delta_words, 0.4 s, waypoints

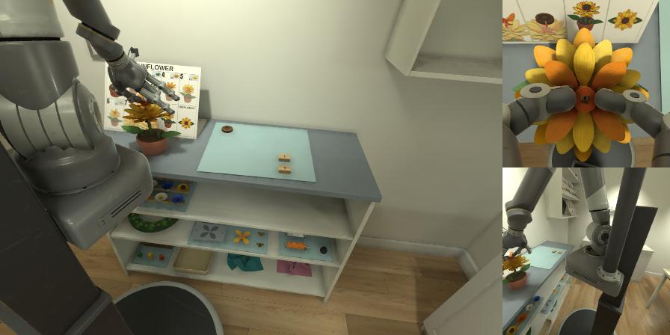R -361 401 869, 11 89 44, 98 -4 -18, 18, tips 0 -22 158, 30 107 170, 0 19 160, -30 106 170. Base. Camera 608, 3 62 79, 100 -5 0

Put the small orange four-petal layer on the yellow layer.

R down 11 away 1 tipaway 0 close 15t500503499i500500500m500496498r500500500 B500500500
